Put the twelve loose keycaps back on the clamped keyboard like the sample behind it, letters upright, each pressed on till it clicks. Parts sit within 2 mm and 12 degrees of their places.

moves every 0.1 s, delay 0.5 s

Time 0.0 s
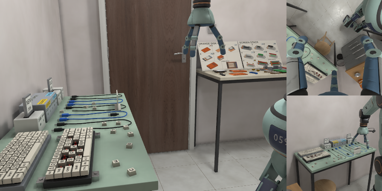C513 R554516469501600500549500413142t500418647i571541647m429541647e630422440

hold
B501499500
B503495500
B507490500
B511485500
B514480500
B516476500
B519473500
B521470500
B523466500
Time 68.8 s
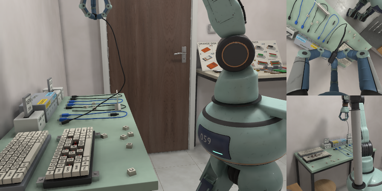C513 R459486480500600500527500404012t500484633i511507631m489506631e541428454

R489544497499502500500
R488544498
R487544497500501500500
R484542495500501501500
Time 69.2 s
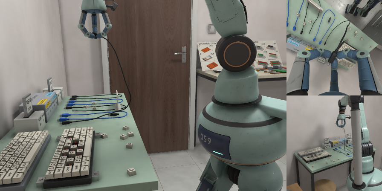C513 R459504472500600500519500402012t500484633i511507631m489506631e543428451

R481540493500501501500
R477538490
R474536488
R474536487
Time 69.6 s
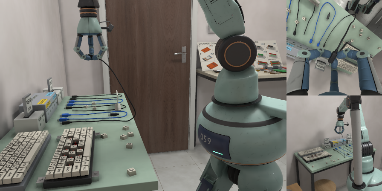C513 R454523470501600499517499401012t500484633i511507631m489506631e535431452

R474535488
R474535487
R475535485
R477536482
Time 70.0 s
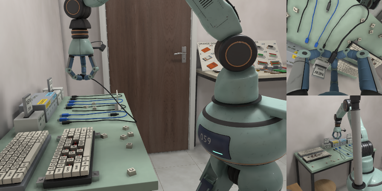C513 R445541467501600500516499401012t500484633i511507631m489506631e523438453

R479536481
R482536481
R486533484
R490526488
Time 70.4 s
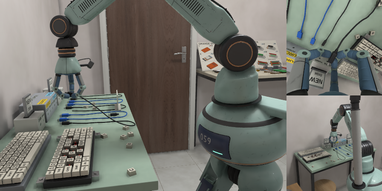C513 R434556462501600500516500401012t500484633i511507631m489506631e510450452

R494518493
R497508497
hold
R500500500
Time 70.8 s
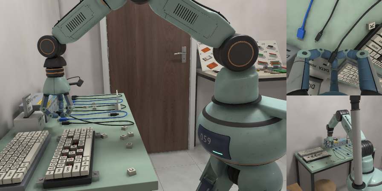C513 R425572454501600500516500401012t500484633i511507631m489506631e500463450

hold
hold
hold
R502492502
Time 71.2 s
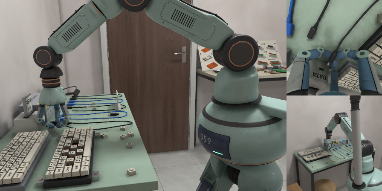C513 R423578451500600500516500401012t500484633i511507631m489506631e496469448

R505482504
R508470507500499500500
R511460510500497500500
R512453512500497500500
R513452512500497499500
R514454513501497499500
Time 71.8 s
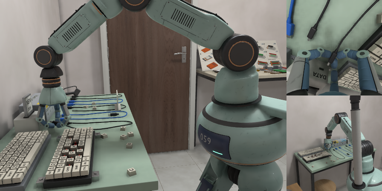C513 R423577452500600500516500401012t500484633i511507631m489506631e497468448

R515454515
R516455516500498500500
R517455517500497500500
R518456517500497499500
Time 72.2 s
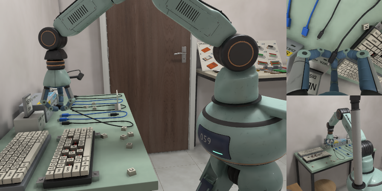C513 R427561455499600499519500402012t500484632i511507631m489506631e504457450

R518456517500497499500
R517456517500497499500
R517458519500497499500
R514464524500496500500
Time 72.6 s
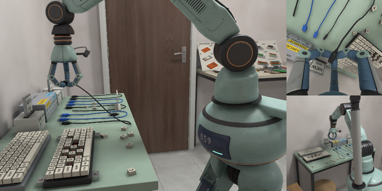C513 R434541461499600500522500403012t500484632i511507631m489506631e514446452

R510474527500496500500
R506485523501497499500
R503494516501498499500
R499506506
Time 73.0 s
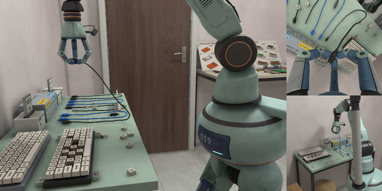C513 R442522469500600500527500404012t500484633i511507631m489506631e525437453

R496517498500502500500
R494529493500503500500
R492536491500504500500
R491539490500504500500
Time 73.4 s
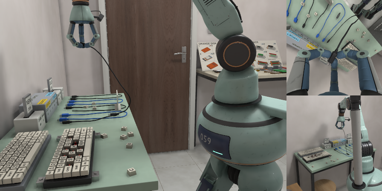C513 R447510479500600500532500405012t500484633i511507631m489506631e530434456

R490539489500504500500
R489539488500504500500
R487537486500503500500
R485535484500503501500
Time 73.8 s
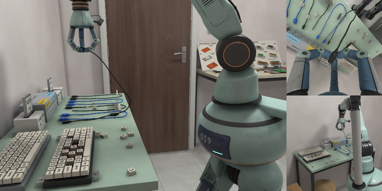C513 R446516479500600500530500405012t500484633i511507631m489506631e527436457

R484533482500503501500
R483532481500504500500
R482533481500504500500
R483533481500503501500
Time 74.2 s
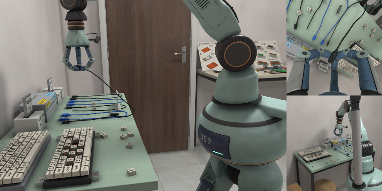C513 R441533475501600500525500403012t500484633i511507631m489506631e520441456

R484533481500502501500
R486533481500502500500
R487534480
R489534481
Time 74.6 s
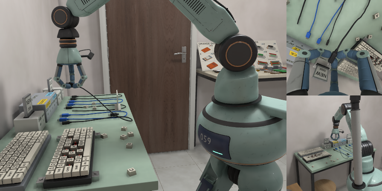C513 R434548467501600500520500402012t500484632i511507631m489506631e511449454

R491532483
R494526488
R497518493
R499508497
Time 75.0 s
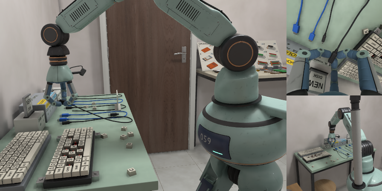C513 R427562459501600500516500401012t500484633i511507631m489506631e503459451

R500503499499500501500
hold
hold
hold
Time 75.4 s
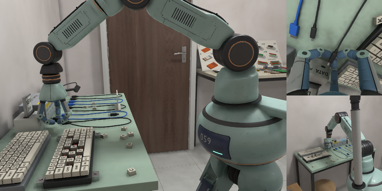C513 R423576452501600501516500401012t500484633i511507631m489506631e497468448

R500503500
R500506500
R500507500
R499506500
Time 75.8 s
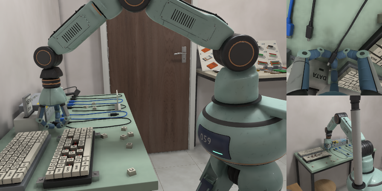C513 R423578451500600500516500401012t500484633i511507631m489506631e496469448

R500505500
R500504500t500505497i500497500m501497499
Rt500502499i500499500m500499500
R500501500t500499500i501501500m499500500
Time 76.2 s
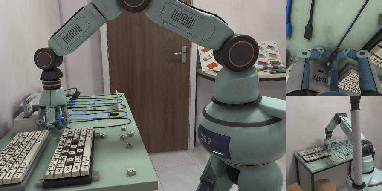C513 R423580451500600500516500401012t500484633i511507631m489506631e496470448

Rt500497500i503502500m497501500
Rt500495500i505502500m495502500
Rt500493500i509504501m491504500
Rt500496500i506503501m493504501
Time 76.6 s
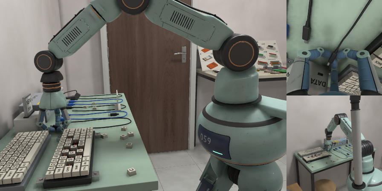C513 R422582451500600500516500401012t500483633i511507631m489507632e495471448

Rt500499500m496502501
hold
hold
hold
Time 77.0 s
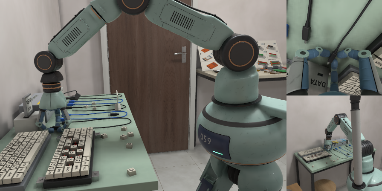C513 R423582451500600500516500401020t500479633i514509631m486508632e495471448

hold
R500495500t500502500i499499501m501500500
R500487500
R500477500i499499500
R500469500
R500468500
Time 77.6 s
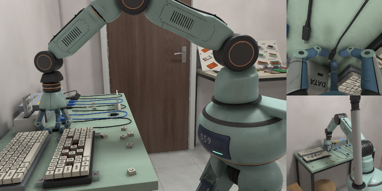C513 R423582451500600500516500401030t500477633i519512632m480511633e495471448

R500471500
R500479500
R500487500
R500494500
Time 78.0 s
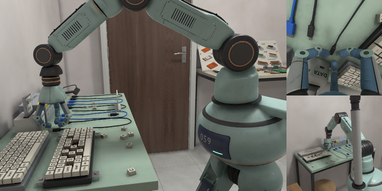C513 R422575451500600500516500401027t500478633i518511633m481511633e496468448

hold
hold
hold
Rt500489501i511506501m490506501
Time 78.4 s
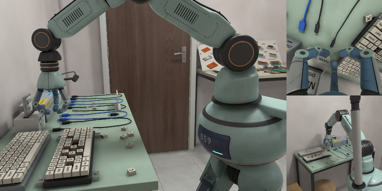C513 R423564451500600500516500401027t500479633i518511633m481511633e500463448

Rt500485507i517510512m483510512
Rt500473513i527516513m473515513
Rt500467511i533519510m467519510
Rt500462507i535520504m465520504
Rt500473502i523513501m477513501
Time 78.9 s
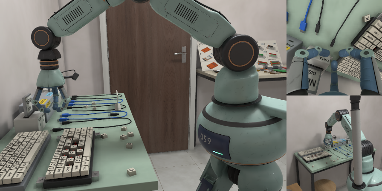C513 R423563451500600500516500401028t500478633i518511633m481511633e500462448

Rt500484500
Rt500493499i505503499m495503499
Rt500495499
Rt500496499
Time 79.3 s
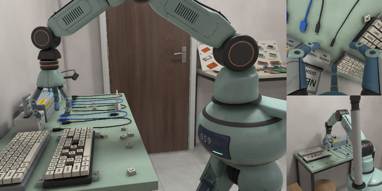C513 R423563451500600500516500401100t500444647i551529647m449530647e500462448

R504500501t500496499
R511499502t500498499
R522499504
R535499506
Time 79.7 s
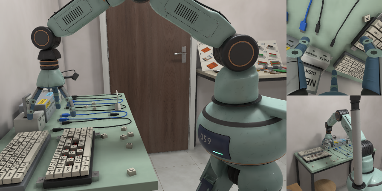C513 R423563451500600500516500401142t500422648i569540647m430540647e500462448

R546501508
R554504510
R556509510
R556512510
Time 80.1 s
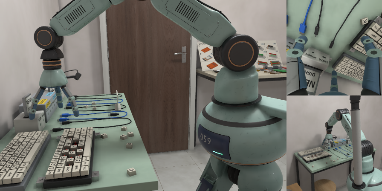C513 R426563452500600500516500401142t500418646i571541646m428541646e502460448

R549514509501500499500
R540513507
R530511505
R520508504
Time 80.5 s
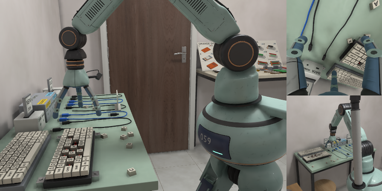C513 R446564455499600499516500401142t500418646i571541646m428541646e512448449

R511505502
hold
hold
R500500500
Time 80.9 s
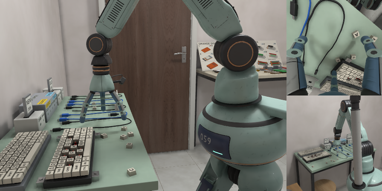C513 R466570458500600500516500401142t500418646i571541646m429541646e521440449

hold
hold
R501505499
R501509498
R501510498
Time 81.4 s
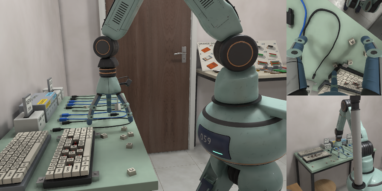C513 R471571459500600500516500401142t500418646i571541646m429541646e522439449

R500509499
R500506500
R500504500
hold
hold
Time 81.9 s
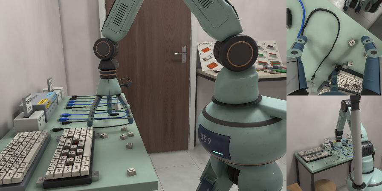C513 R471573458500600500516500401142t500418646i571541646m429541646e521440449

hold
hold
R500501500
hold
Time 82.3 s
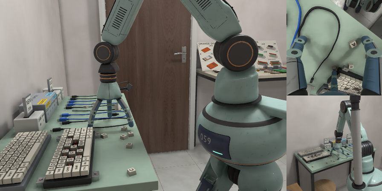C513 R471576458500600500516500401142t500418646i571541646m429541646e519442449

hold
R501500500
R502501501
R505501502
R507501503
R509501504
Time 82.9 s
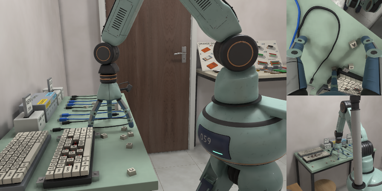C513 R471577458500600500516500401142t500418646i571541646m428541646e519442449

R512501505m501499501
R513501506m502499501
R512500506
R512500505m503499501
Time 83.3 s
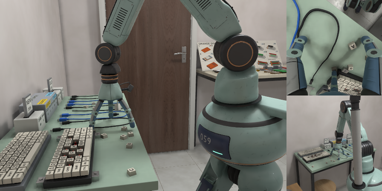C513 R472577458500600500516500401142t500418646i571541646m428541646e519442450

R511501504m503499501
R508501503m503499501
R506501503
hold
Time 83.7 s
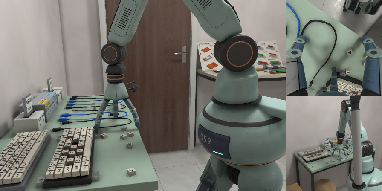C513 R477577461500600500516500401142t500418646i571541646m427542646e521440450

hold
Rm503498501
hold
hold
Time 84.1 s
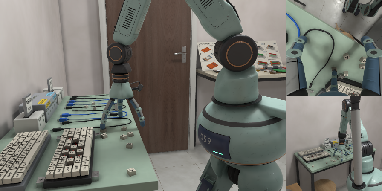C513 R481577462500600500516500401142t500417646i571541646m429541646e523439451

R501493497m502498502
R501487491
R502487479m500500501
R503491471m499501499
R503495473
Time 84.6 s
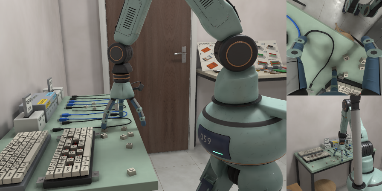C513 R482577462500600500516500401142t500417646i571541646m429541646e523439451

R502499482t500500501m499501499
R501500491
hold
hold
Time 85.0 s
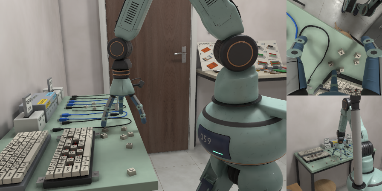C513 R482573456500600500516500401142t500418646i571541646m430540648e527436449

hold
hold
R500505499
R500509498500501500500
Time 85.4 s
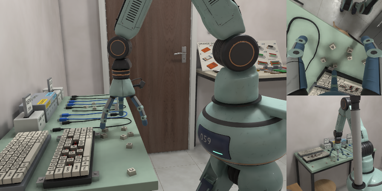C513 R483572449500600500516500401142t500417647i571541646m430541647e529435445

R500509498
R500508499
R501506500
R500504500
R500502500
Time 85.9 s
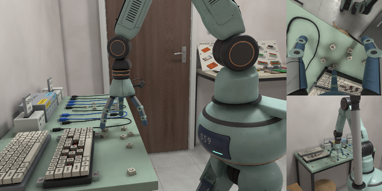C513 R483572449500600500516500401142t500418647i571541646m429541647e528436445

hold
hold
hold
hold
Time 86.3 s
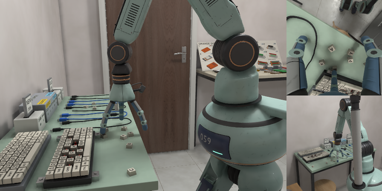C513 R483576449500600500515500401142t500418647i571541646m429541647e525437445

hold
R500501500
hold
R500501500
R501501500
R504501500
R507501501
R509501502
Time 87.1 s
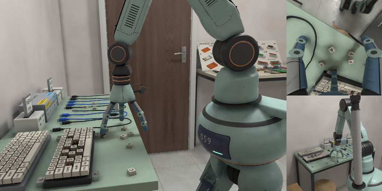C513 R483577449500600500515500401142t500418647i571541646m429541647e525438445

R511500502
R511500502
R508501501
R505501501m502499501
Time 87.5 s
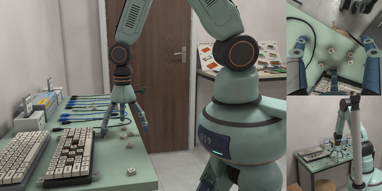C513 R484577449500600500515500401142t500418647i571541646m428541646e525438445

R503501501
hold
R501500500500500499500
hold
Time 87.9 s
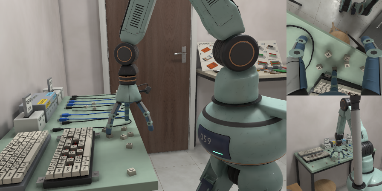C513 R489577450500600500515500401142t500417647i571541646m428542646e527436445

R500501500m503499501
hold
Rm503498501
Rt500502500i499499500m503498501
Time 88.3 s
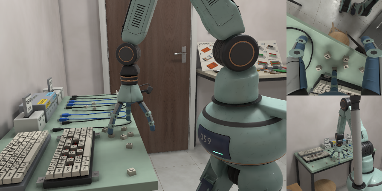C513 R490577450500600500515500401142t500417647i571541646m428542646e527436445

R498498502t500513499i489494500m511493500
R496494506i489494500
R494491509t500510499i490494500m510494500
R492489511t500507500i490494500m510495500
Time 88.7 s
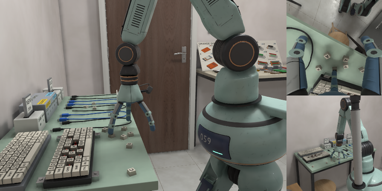C513 R490577450500600500515500401142t500417647i571541646m429541646e527436445

R490489515t500506500i490494500m510494500
R487489520t500505500i490494500m510494500
R483491523t500505500i490494500m510494500
R482493525t500507500i490494500m510494500
